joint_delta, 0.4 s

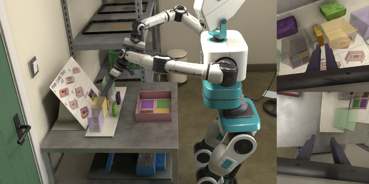R joints 121 45 -118 91 -79 71 -46, 573 -270 171, 29 2 -96, 96 -6 29, 46. L joints 96 -11 -106 41 73 -74 50, 693 -4 112, 53 20 -82, 5 96 26, 13. Torso joints 323. Base. Camera 279 1680 1003, 11 -88 -46, -99 -9 -7

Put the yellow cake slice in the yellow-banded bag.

R500501500500500500500500 L487505496505490510507523 B500500500
